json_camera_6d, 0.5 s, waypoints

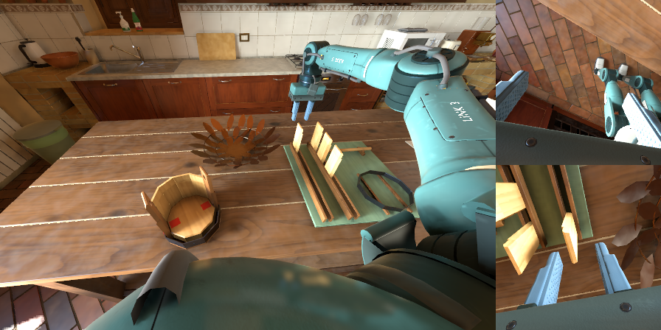R 205 -189 647, -1 72 70, -100 5 -7, 40. L -513 54 131, 0 71 70, 93 -25 26, 110. Base. Head -21 45. Camera 509, 0 -71 -70
{"right": {"position": [0.205, -0.189, 0.647], "rotation": [0.087, 0.697, -0.712, -0.996, 0.053, -0.070], "gripper": 0.040}, "left": {"position": [-0.513, 0.054, 0.131], "rotation": [-0.367, -0.654, 0.662, 0.930, -0.254, 0.264], "gripper": 0.110}, "base": [0.000, 0.000, 0.000], "head": [-0.367, 0.780]}

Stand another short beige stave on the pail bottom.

{"right": {"position": [0.218, -0.190, 0.654], "rotation": [0.087, 0.703, -0.706, -0.996, 0.059, -0.064], "gripper": 0.040}, "left": {"position": [-0.513, 0.054, 0.131], "rotation": [-0.367, -0.654, 0.662, 0.930, -0.254, 0.264], "gripper": 0.110}, "base": [0.000, 0.000, 0.000], "head": [-0.365, 0.780]}
